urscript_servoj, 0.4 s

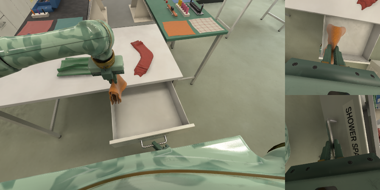R joints -34 16 -27 95 -138 -7 -117, 209 -97 715, 74 42 -52, 57 2 82, 12. L joints 89 23 -88 106 111 -109 114, 444 57 1032, 14 0 -99, -6 -100 -1, 9. Torso joints 388. Base. Head -10 58. Camera 118 -12 1410, 52 -9 -85, -17 -98 0
servoj([-0.5962, 0.2719, -0.4794, 1.6618, -2.4100, -0.1261, -2.0473]) # right
rq_move(228) # right
servoj([1.5473, 0.4075, -1.5416, 1.8463, 1.9428, -1.9017, 1.9890]) # left
rq_move(234) # left
set_torso([0.388])
set_base([0.000, 0.000, 0.0000])
set_head([-0.1741, 1.0111])

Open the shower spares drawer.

servoj([-0.6184, 0.2892, -0.4961, 1.6663, -2.4019, -0.1571, -2.0323]) # right
rq_move(255) # right
servoj([1.5483, 0.4083, -1.5420, 1.8497, 1.9429, -1.9021, 1.9913]) # left
rq_move(245) # left
